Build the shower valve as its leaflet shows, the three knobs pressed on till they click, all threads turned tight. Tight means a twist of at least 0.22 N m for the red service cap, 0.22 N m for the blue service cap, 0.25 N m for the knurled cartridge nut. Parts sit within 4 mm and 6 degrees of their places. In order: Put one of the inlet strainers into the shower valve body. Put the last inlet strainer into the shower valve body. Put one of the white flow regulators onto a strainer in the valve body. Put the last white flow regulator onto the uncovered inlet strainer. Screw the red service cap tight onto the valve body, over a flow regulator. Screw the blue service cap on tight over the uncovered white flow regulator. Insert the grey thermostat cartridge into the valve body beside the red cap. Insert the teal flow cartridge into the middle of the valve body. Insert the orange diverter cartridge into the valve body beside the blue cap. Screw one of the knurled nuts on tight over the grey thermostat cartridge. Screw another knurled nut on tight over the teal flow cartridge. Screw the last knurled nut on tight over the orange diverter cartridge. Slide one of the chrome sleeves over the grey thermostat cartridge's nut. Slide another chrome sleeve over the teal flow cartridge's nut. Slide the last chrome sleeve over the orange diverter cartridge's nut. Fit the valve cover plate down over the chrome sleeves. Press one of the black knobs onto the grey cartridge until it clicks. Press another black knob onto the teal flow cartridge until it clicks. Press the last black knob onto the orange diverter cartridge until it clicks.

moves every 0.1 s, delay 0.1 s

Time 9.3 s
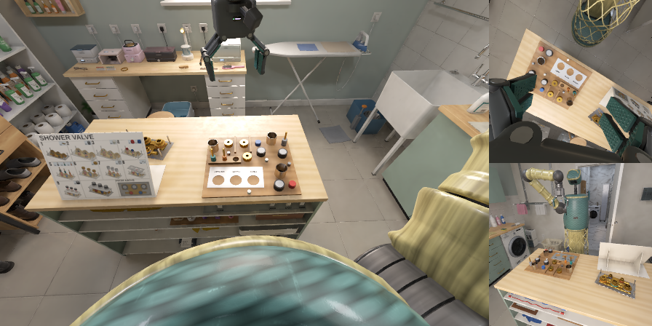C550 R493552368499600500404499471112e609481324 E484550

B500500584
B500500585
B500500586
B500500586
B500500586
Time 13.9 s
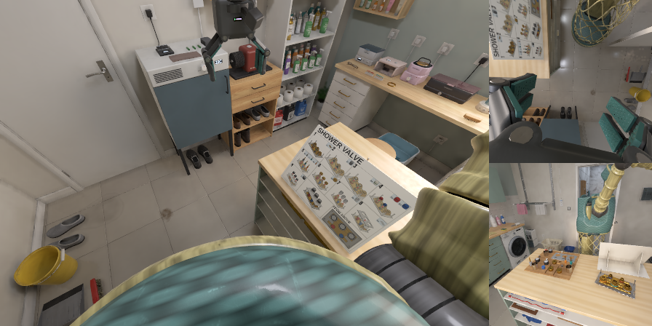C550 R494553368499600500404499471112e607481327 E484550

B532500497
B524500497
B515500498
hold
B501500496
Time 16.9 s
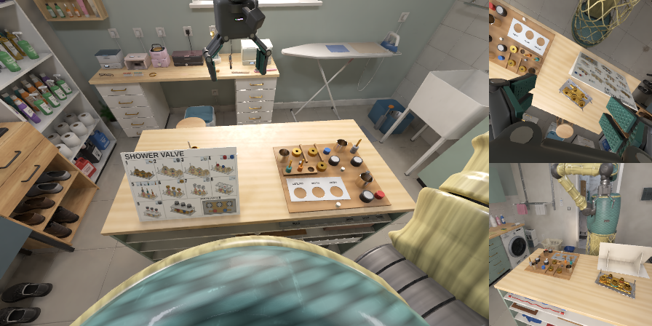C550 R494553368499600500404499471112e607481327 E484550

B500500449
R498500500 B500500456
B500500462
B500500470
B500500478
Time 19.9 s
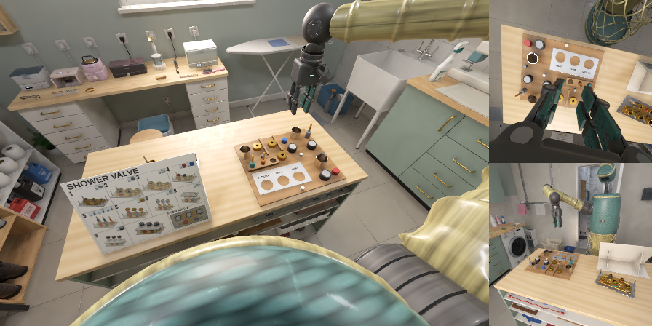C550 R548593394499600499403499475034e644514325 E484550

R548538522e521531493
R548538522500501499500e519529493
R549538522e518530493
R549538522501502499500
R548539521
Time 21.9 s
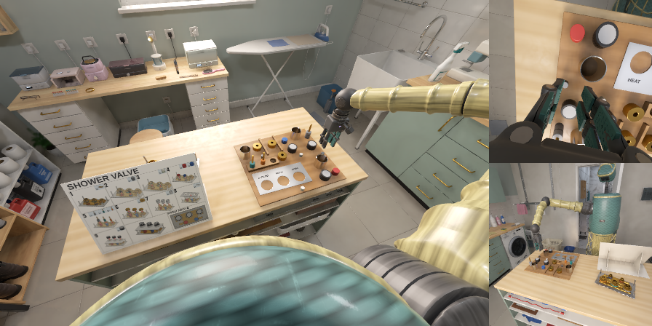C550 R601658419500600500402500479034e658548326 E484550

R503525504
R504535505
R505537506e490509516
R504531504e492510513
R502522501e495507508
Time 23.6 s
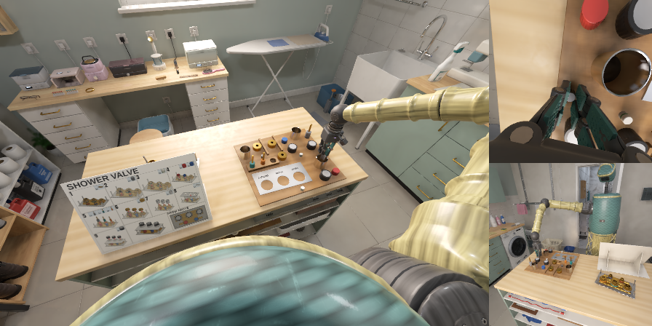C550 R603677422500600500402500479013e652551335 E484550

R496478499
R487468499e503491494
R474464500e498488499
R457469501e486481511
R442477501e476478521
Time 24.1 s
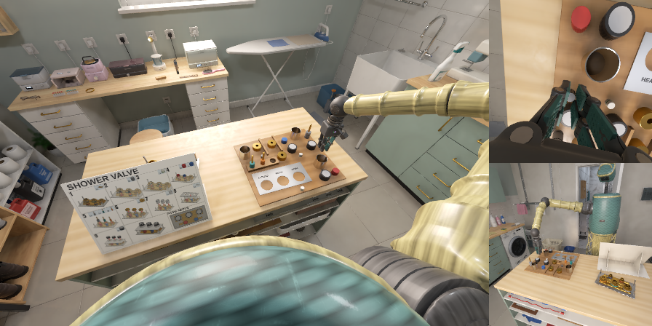C550 R598666422499600500402500479013e652548332 E484550

R434486502500500499500e468481529
R431492501e464485532
R430496501e461486532
R431497501e458488532
R433498502e456490531
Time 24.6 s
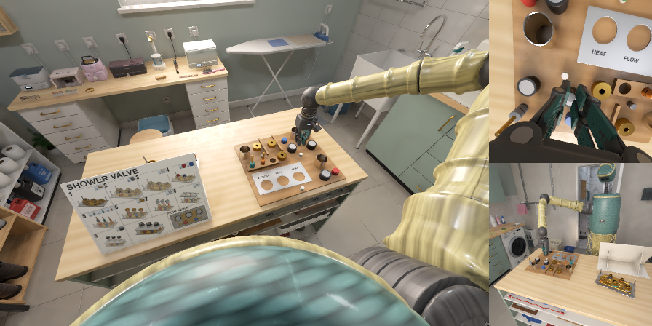C550 R564658422501600500402501479013e635537347 E484550

R434499502e455492529
R432498502e453492527
R431497501e451495526
R431496501e450496524
R432498502e448497522
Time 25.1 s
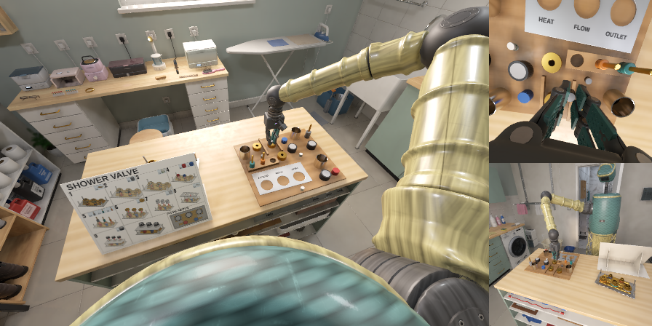C550 R528658422500600500402500479013e608533363 E484550

R432498502e447499520
R432498500e447501518
R432497497501500500500e448502515
R432497493e447502512
R432498489e447501509
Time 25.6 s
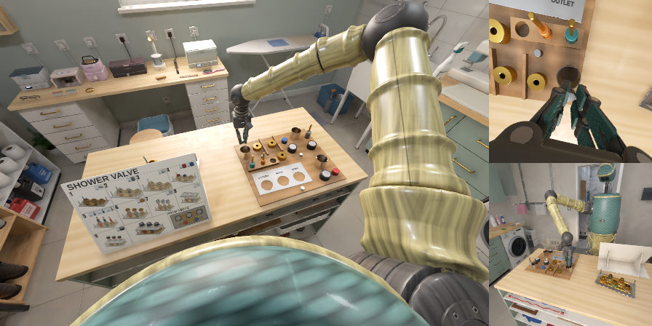C550 R491657421500600499402500479013e579532373 E484550

R433498486e448501507
R435498483e449500504
R435498479e449501502
R436498475e450501499
R437497473e451501497
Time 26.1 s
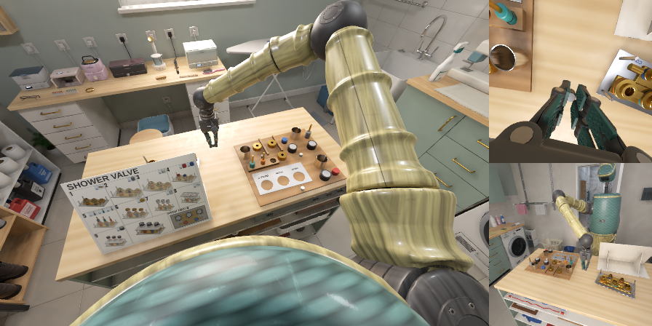C550 R455656412501600500402500479013e550533376 E484550

R438497472e451502495
R438497472e450502493
R439499472e450505492
R440499472e451507490
R445501475501500501500e455508489
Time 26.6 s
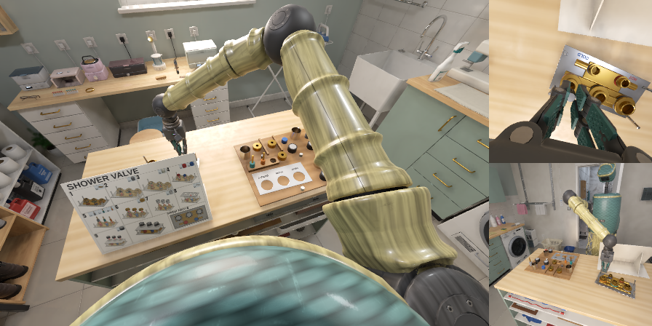C550 R422655396500600499402500479013e523535372 E484550

R450501478e459509489
R459503482e467510491
R469506485e473509492
R480509490e482509495
R489509494e489509498
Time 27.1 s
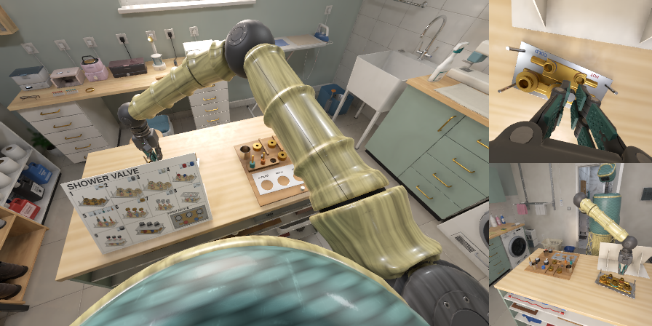C550 R398656385500600500402500480013e502540367 E484550

R496506498
hold
R500500500
hold
hold
R500503495
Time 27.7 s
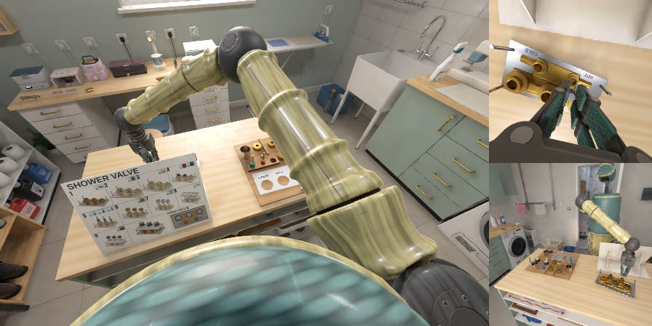C550 R395659383500600500402500479013e499542366 E484550

R500507490
R500509492
R500509497
R500509500
R500509500
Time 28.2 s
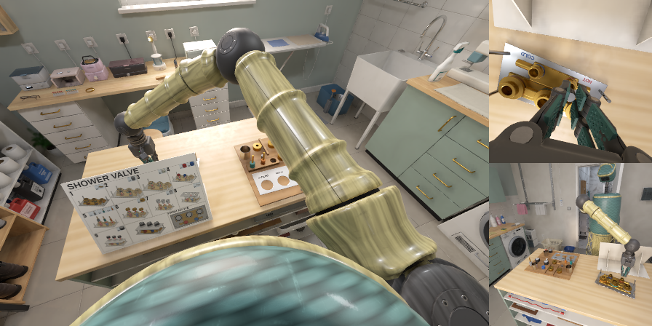C550 R395662381500600500402500479013e498543366 E484550

R500508500
R500508500
R500509500
R500510500e500509502
R500512500
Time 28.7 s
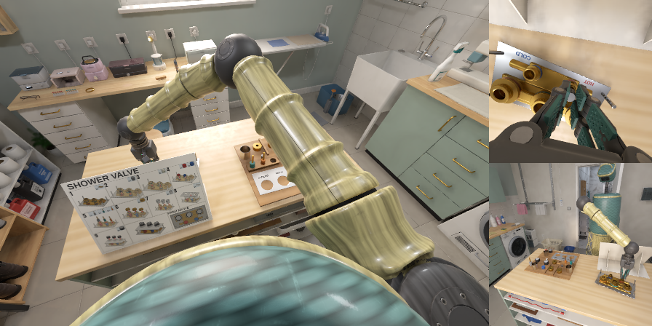C550 R395667380500600500402500479013e497546366 E484550

R500514500
R499510500
hold
hold
R500500500500500500516
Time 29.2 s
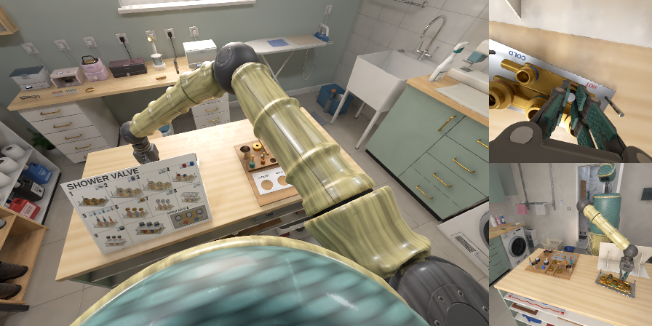C550 R395672380500600500402500479013e496549366 E484550

hold
hold
hold
hold
hold
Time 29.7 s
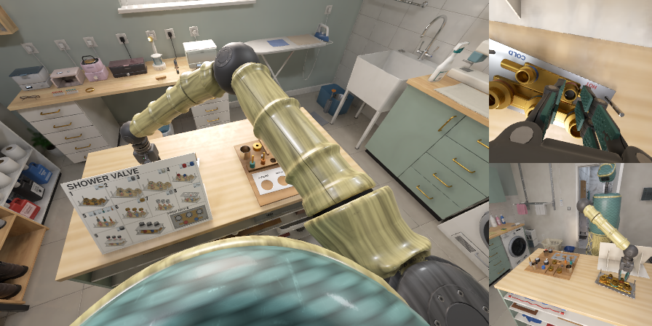C550 R395672380500600500402500479029e496549366 E484550

R502489500
R506478501
R519472506e522478505
R535475510500499500497e535477509
R551481515500498500500e546477512
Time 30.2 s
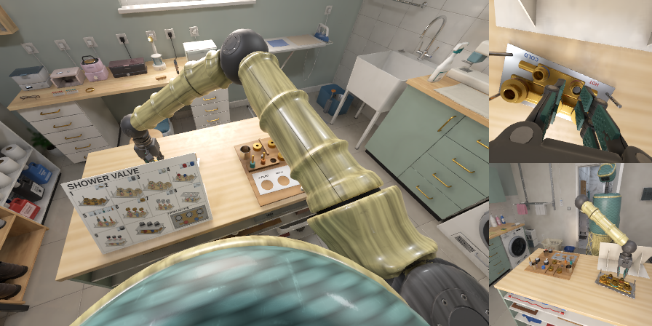C550 R401664382500600500402500479030e500543367 E484550

R561489517499497500500e553479512
R566494518e557484512
R568498519500498499500e558489510
R567500519500497499500e557492508
R568501519499497499500e556492505
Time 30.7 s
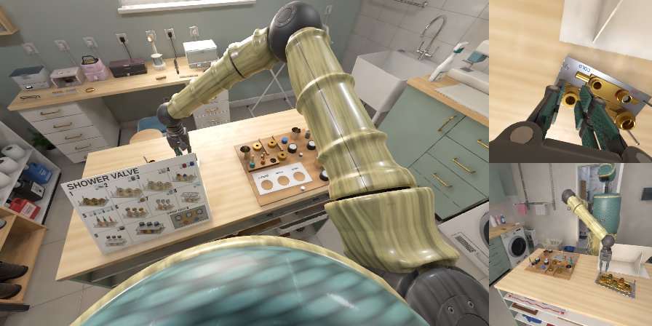C550 R433659392499600501403500475027e528533373 E484550

R567500518499497499500e556494503
R567500518e557495500
R567500518500498500500e557497498
R567500519500497500500e557497495
R567500519499497499500e556499493
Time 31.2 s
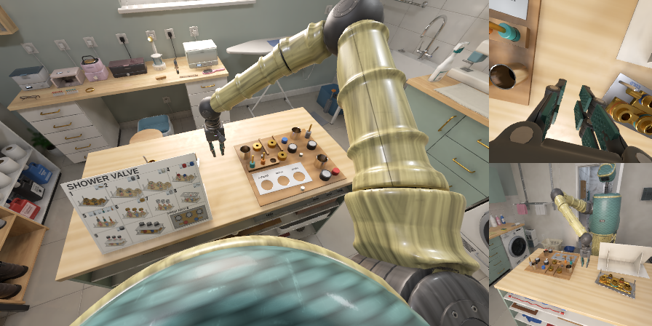C550 R469659403499600501405499470027e559530374 E484550

R567500518499497499500e554501491
R565500518e553502489
R564502518500498499500e550504488
R560505517500498499500e544507489
R552508515500498499500e537509490
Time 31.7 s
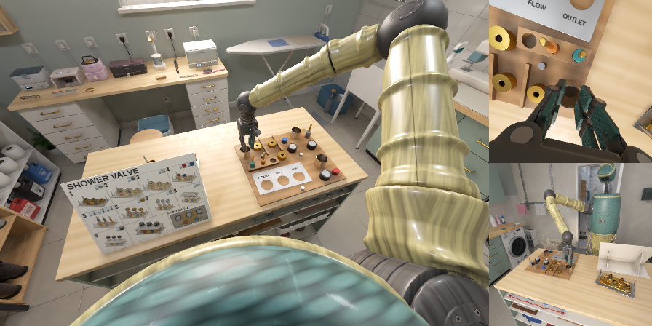C550 R504660414500600500406500465027e589531370 E484550

R540513512500498499500
R529517508
R516518504
R506515501
R501509500
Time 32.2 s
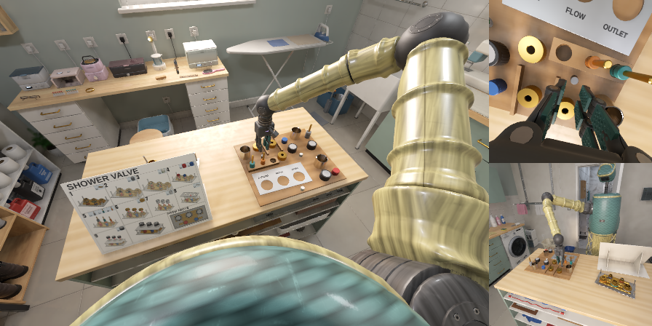C550 R521668419500600500407500463027e601536367 E484550

R499502500
hold
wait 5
R499499500
hold
hold
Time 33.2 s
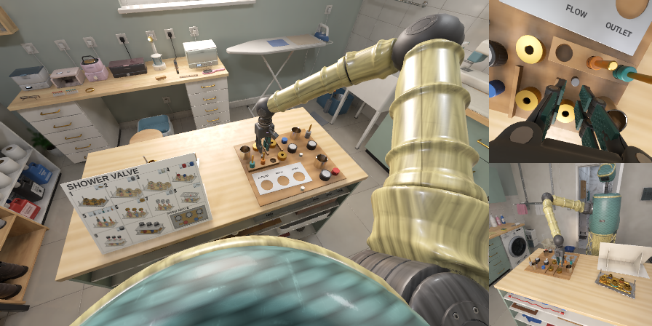C550 R521669419500600500407500463027e600537368 E484550

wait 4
R498509497e500507502
R497519495
R498523496
R499518498
R500510498
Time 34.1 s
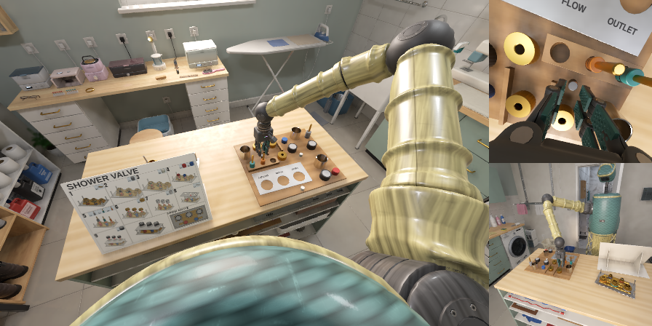C550 R520675418500600500407500463027e599540369 E484550

hold
hold
R499499500500499500487
hold
R500500500500500500500
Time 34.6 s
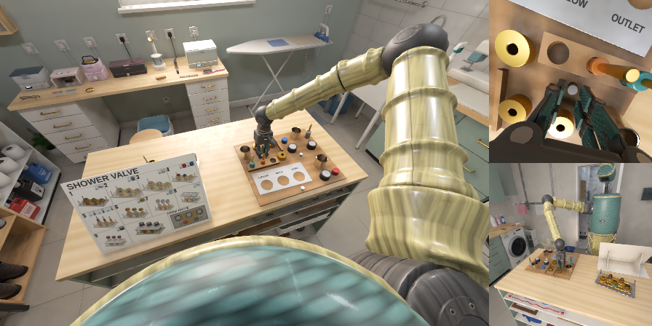C550 R520678418500600500407500463026e598541370 E484550

hold
R500500499500500500494
hold
hold
R499490500
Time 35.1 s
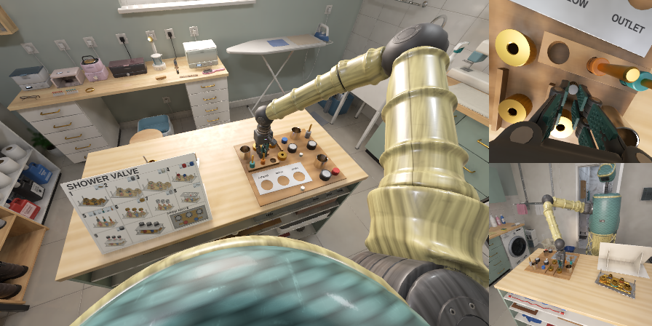C550 R520678418500600500407500463016e598541370 E484550

R496479499500501500500e506490495
R488469496500504500500e501484495
R478466493500507500500e492480497
R462469489500511500500e479479501
R449477486500516500500e465481506
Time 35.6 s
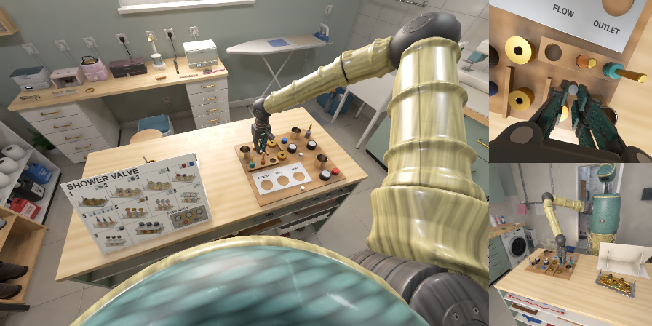C550 R515667416500600500405500468016e597535368 E484550

R441487483500518499500e453485510
R437494482500519500500e448488510
R437499481500520500500e445492509
R437499482501520501500e445494507
R437499482501520501500e444495505
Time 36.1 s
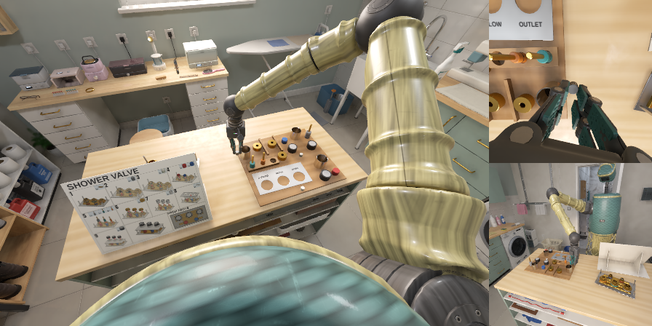C550 R486660407501600500400501501016e573527372 E484550

R437499481500520500500e443496502
R437500481500520500500e442498500
R436500482501519501500e442499497
R437500482501519501500e443500495
R440500481500519501500e445502493
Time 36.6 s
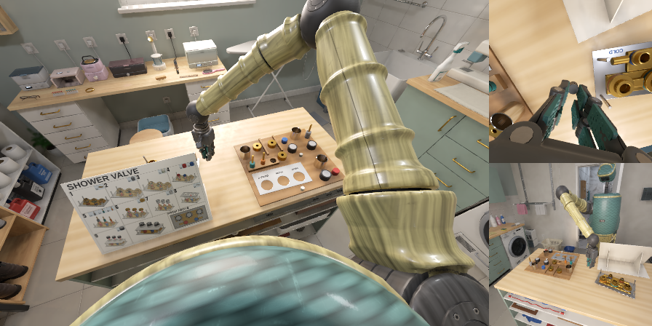C550 R452660396501600500407501537016e541525372 E484550

R445501483500517501500e450503492
R451504486501515501500e457506492
R461506489501513501500
R470509491500510500500
R481510494500506500500
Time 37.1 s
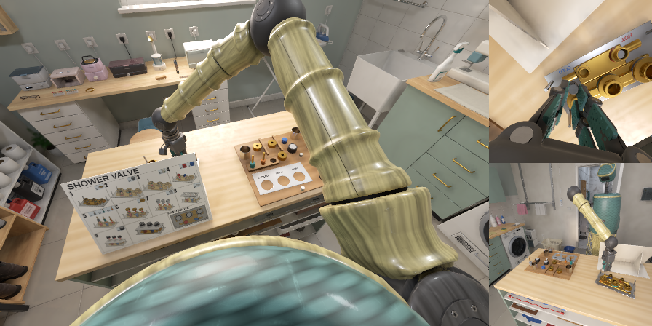C550 R424662387500600500423500564016e516528368 E484550

R490510497
R497506500501501501500
R500502500
hold
hold
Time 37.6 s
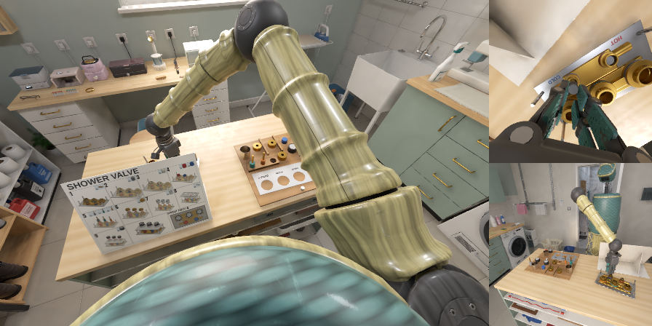C550 R418666385500600500427500568016e509530366 E484550

hold
R500504500
R500508500e500508503
R500509500
R500508500
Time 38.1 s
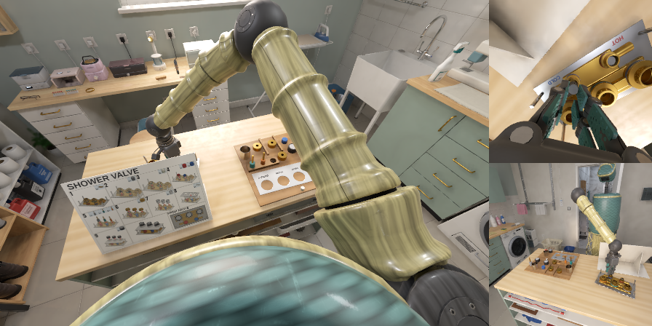C550 R418668385500600500427500568016e509532367 E484550

R500509500
R499510500
hold
R500502499
hold
